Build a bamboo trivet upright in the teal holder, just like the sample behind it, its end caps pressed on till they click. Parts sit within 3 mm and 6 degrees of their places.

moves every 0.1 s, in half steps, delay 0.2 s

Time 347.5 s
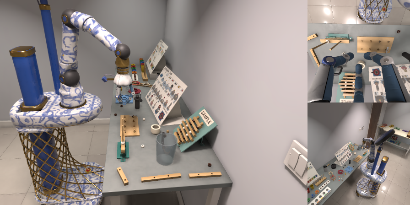C526 R466618492500600499537501593031t500476647i520512647m480512647e397523525

R485524634502496500500
R485526634502496502500
R485526632502496502500
R485528634502496500500
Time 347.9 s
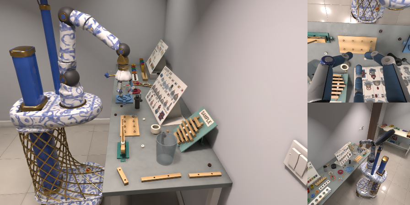C526 R463622521501600499535501594035t500474647i522513647m478513647e391522532

R487526634502496498500
R487528636502496500500
R487528636502496500500
R487528636502494500500
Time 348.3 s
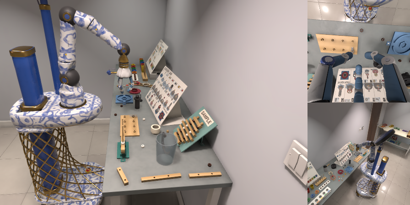C526 R460628548500600499532501595035t500474647i522513647m478513647e391522535

R485526636504494500500
R485526636504494500500
R487528636504494500500
R487528636502492500500
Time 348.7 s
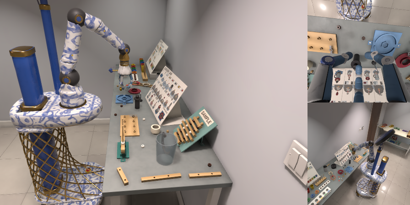C526 R457633576500600499529501596035t500474647i522513647m478513647e402524539

R485528636502492500500
R485528636502492500500
R485528636504492500500
R485530636504490500500
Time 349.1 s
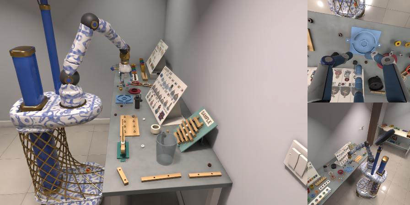C526 R454639604500600499524501597035t500474647i522513647m478513647e416530549

R485530636502488498500
R485530636502486498500
R485532636504482500500
R485536634504476500500
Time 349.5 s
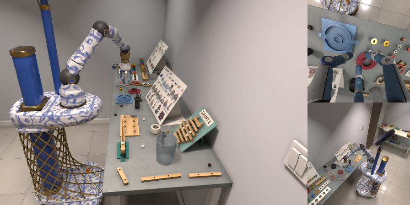C526 R451645632500600499517501599035t500474647i522513647m478513647e425541567

R484544626502464500500
R484550612502452498500
R488546584502460498500
R492536554502474500500
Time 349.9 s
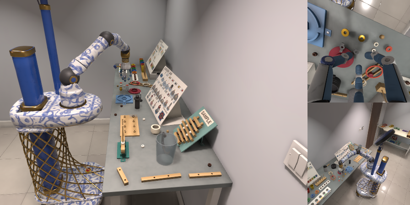C526 R447653663499600499494501600035t500474647i522513647m478513647e428564591

R496522526502488500500
R500510510
hold
hold
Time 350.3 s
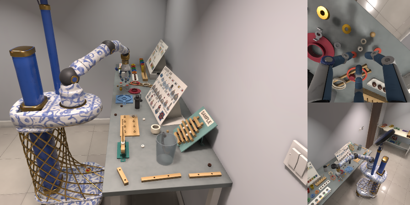C526 R446659672499600499478501598035t500474647i522513647m478513647e427573597

R494514498t500503500i497499500m502498500
R488528496t500504499i495497498m504497498
R486536496t500502500i498499500m502499500
R488538498t500503499i496498499m504498499
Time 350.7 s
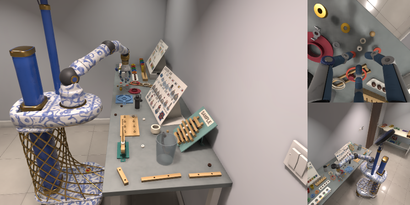C526 R445661672500600500478500598033t500476647i521512647m479512647e427573597

R494534498t500500501i501500501m500500501
R498528498
R500522500t500499500
R500520500
